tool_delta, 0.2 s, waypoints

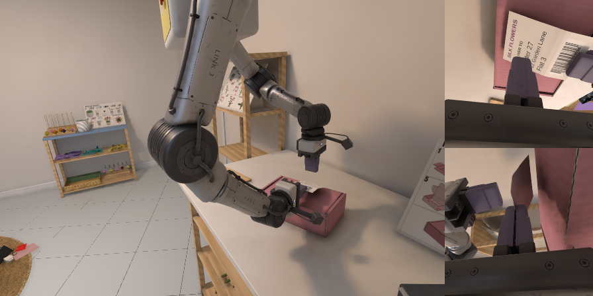R 217 372 669, 70 5 71, -4 100 -3, 0. L 275 330 734, 3 100 2, -69 3 -72, 0. Base. Camera 1293, -2 31 95, 100 7 0

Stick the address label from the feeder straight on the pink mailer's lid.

R498502501500499500499 L500500500500500500500 B500500500
